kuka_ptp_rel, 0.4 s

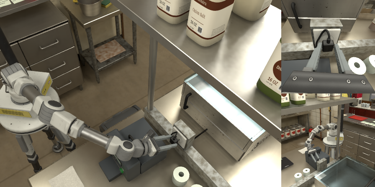R joints 42 78 51 38 16 45 97, 809 -193 1022, 75 51 -42, 56 -83 0, 37. Torso joints 312. Camera 748 -754 2051, -9 62 -78, 99 14 0

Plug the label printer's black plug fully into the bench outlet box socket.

PTP_REL {A1 -2.53, A2 0.58, A3 -0.61, A4 -1.97, A5 -0.05, A6 -0.53, A7 1.06}
GRIP(0.0)
